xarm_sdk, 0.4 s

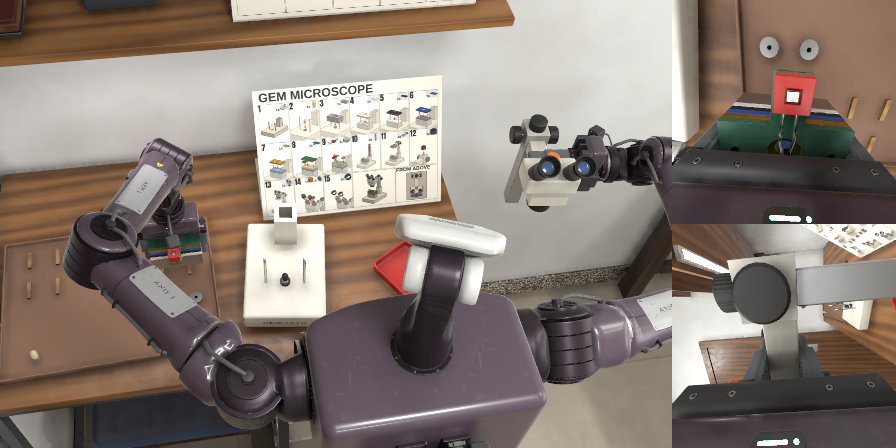R 484 -347 346, 15 99 -1, 0 -1 -100, 30. L 567 340 89, -1 0 -100, -1 100 0, 104. Base. Camera -357 224 1404, 58 -14 -81, -17 -98 4
right.set_servo_cartesian([484.1, -346.8, 346.0, -90.3, -0.1, -8.7])
right.set_gripper_position(230)
left.set_servo_cartesian([567.4, 339.8, 88.9, -179.9, -0.3, -179.3])
left.set_gripper_position(803)
base.move(0.0, 0.0, 0.0)

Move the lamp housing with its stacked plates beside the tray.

right.set_servo_cartesian([482.8, -347.4, 348.9, -90.1, 0.1, -8.7])
right.set_gripper_position(0)
left.set_servo_cartesian([572.0, 351.4, 43.0, -179.6, -0.1, -177.8])
left.set_gripper_position(726)
base.move(-0.1, 0.2, 0.0)
